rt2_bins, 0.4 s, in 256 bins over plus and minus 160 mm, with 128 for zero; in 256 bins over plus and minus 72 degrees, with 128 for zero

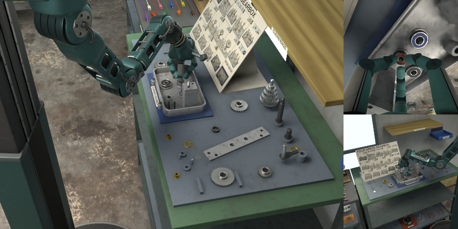R 335 424 925, 0 0 -100, -89 -45 0, 17, tips 0 -16 152, 15 9 152, -15 9 152. Base. Camera 385 -923 1941, -5 75 -66, 100 6 -1

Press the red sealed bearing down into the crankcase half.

0 128 128 124 128 128 128 247 128 129 128 127 127 128 128 128 127 128 128 128
